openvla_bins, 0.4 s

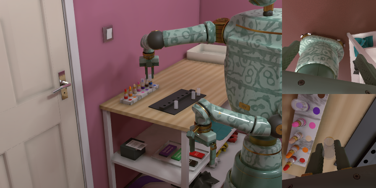R 52 -103 2004, 6 89 46, 100 -4 -4, 21. L 253 255 1424, 4 92 38, -55 -30 78, 110. Base. Camera 801, -4 -92 -38

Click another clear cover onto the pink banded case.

80 127 163 135 127 127 1 128 128 128 128 128 128 255 128 128 128
